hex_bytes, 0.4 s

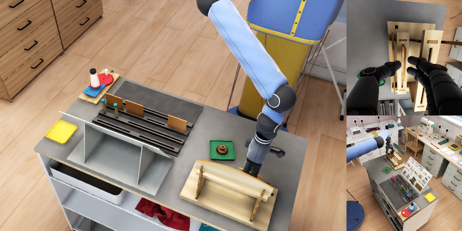R 323 1097 708, -4 100 -8, -43 -9 -90, 14, tips 0 -19 177, 15 18 178, -15 17 178. Base. Camera 2095, 2 74 67, 100 -3 0

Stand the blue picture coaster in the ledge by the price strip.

610820638800800800E73800800800800800800800800800800800800
